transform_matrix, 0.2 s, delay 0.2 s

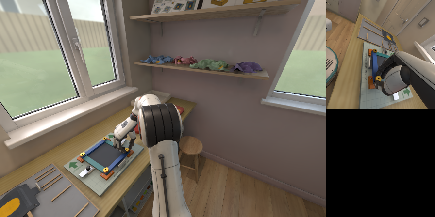R 562 -119 868, 2 0 -100, 20 98 0, 16, tips 22 49 176, 33 87 178, 9 85 177, -14 61 79, -31 59 72. Base. Camera 8 94 1452, 64 -59 -49, -68 -73 0
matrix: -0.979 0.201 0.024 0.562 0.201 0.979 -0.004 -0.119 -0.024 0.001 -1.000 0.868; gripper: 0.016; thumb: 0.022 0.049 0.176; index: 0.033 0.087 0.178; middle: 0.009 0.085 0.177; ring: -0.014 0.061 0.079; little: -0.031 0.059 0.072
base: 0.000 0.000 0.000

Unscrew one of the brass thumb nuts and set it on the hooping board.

matrix: -0.996 -0.094 -0.002 0.561 -0.094 0.996 -0.002 -0.118 0.002 -0.002 -1.000 0.870; gripper: 0.001; thumb: 0.023 0.062 0.172; index: 0.032 0.078 0.175; middle: 0.009 0.080 0.174; ring: -0.015 0.061 0.079; little: -0.030 0.059 0.072
